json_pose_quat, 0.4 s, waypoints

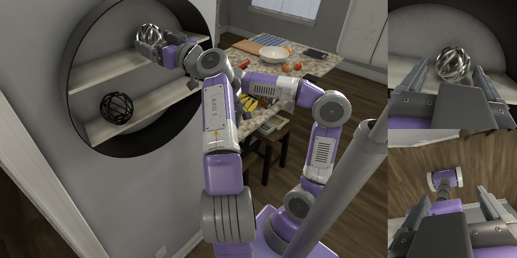R 385 -174 1375, 0 0 -100, 0 -100 0, 94. L 509 30 1751, 100 1 1, 1 -100 0, 87. Camera -29 392 2006, 54 -51 -67, -69 -72 -1
{"right": {"position": [0.385, -0.174, 1.375], "rotation": [0.000, -1.000, 0.000, 0.001], "gripper": 0.094}, "left": {"position": [0.509, 0.030, 1.751], "rotation": [0.004, -0.705, 0.000, -0.709], "gripper": 0.087}}

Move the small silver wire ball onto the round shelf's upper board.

{"right": {"position": [0.384, -0.174, 1.376]}, "left": {"position": [0.428, 0.029, 1.752], "rotation": [0.003, -0.706, -0.001, -0.709]}}
